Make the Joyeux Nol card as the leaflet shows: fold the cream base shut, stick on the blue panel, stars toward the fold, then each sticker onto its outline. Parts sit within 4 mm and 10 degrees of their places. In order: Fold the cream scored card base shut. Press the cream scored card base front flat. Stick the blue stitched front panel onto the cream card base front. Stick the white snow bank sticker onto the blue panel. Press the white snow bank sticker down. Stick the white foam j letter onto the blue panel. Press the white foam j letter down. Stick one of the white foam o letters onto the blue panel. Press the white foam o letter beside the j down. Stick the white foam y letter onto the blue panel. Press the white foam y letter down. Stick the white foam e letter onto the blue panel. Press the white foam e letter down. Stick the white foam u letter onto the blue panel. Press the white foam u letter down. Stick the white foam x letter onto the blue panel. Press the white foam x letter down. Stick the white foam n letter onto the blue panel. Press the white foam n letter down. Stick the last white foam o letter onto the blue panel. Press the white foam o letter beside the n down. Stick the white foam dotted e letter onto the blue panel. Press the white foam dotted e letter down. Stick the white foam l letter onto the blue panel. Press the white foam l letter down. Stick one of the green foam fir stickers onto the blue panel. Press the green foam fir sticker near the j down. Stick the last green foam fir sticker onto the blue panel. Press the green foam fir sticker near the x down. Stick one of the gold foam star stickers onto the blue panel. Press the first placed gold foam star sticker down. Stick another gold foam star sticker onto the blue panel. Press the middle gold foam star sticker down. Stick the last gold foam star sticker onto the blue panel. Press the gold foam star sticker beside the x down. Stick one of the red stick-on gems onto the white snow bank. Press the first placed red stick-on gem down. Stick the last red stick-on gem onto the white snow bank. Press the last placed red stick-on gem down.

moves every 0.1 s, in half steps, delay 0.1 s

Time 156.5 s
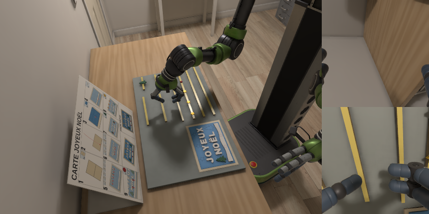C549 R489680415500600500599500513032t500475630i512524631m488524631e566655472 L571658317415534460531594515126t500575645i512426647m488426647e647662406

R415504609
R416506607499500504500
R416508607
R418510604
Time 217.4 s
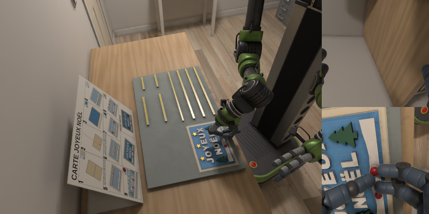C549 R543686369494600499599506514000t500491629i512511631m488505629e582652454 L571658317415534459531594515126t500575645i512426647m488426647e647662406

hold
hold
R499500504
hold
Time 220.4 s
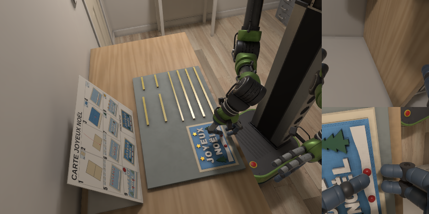C549 R545686371509600501599491513013t500485630i512515631m488514630e579651454 L571658317415534460531594515126t500575645i512426647m488426647e647662406

R500514503
hold
hold
Rt500498502
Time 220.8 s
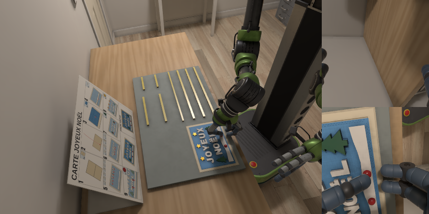C549 R545687371510600501599490514011t500486628i512515631m488514630e579651454 L571658317415534459531594515126t500575645i512426647m488426647e647662406

hold
R503504502t500492503i500504500m500505500
R503492502t500481503i500513500m500514500
R502476504t500469507i500520505m500521505
R499452504t500471506i500517505
R495430507t500490503m500511504
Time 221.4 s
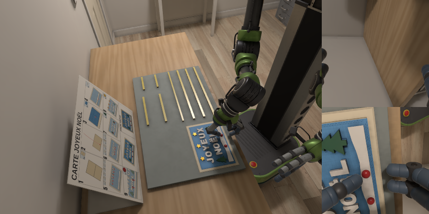C549 R545686371510599501599490514039t500470632i512525632m488525632e579651454 L571658317415534459531594515126t500575645i512426647m488426647e647662406

R490416515500504503500t500503501
R481412523501506506500
R469418537500512510500
R459428547500514514500
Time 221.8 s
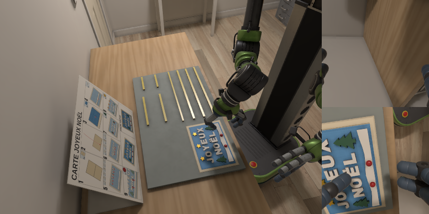C549 R544673373508600501599491512058t500461635i512535636m488536636e578650451 L571658317415534459531594515126t500575645i512426647m488426647e647662406

R453448552500514514500
R454466551500510510500
R461482544501506506500
R470490535
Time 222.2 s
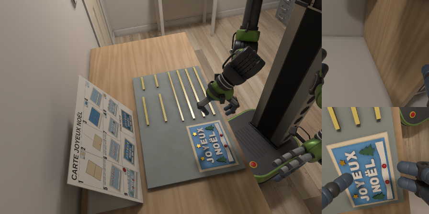C549 R536663381501600500600499504056t500462635i512535636m488536636e576650453 L571658317415534460531594515126t500575645i512426647m488426647e647662406

R482496522
hold
hold
hold
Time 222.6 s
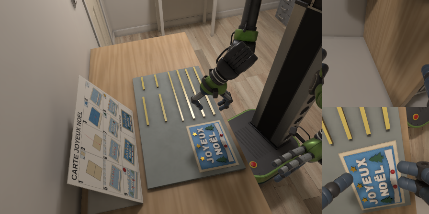C549 R532662385500600500600500503056t500462635i512535636m488536636e575651455 L571658317415534460531594515126t500575645i512426647m488426647e647662406

hold
hold
hold
hold
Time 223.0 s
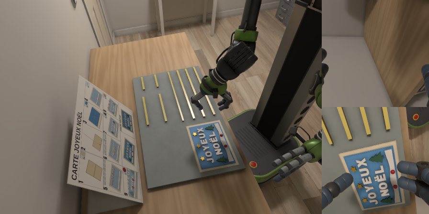C549 R532662385500600500600500503056t500462635i512535636m488536636e575651455 L571658317415534459531594515126t500575645i512426647m488426647e647662406

hold
hold
hold
hold
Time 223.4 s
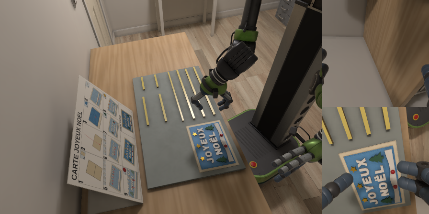C549 R532662385500600500600500503056t500462635i512535636m488536636e575651455 L571658317415534459531594515126t500575645i512426647m488426647e647662406

done
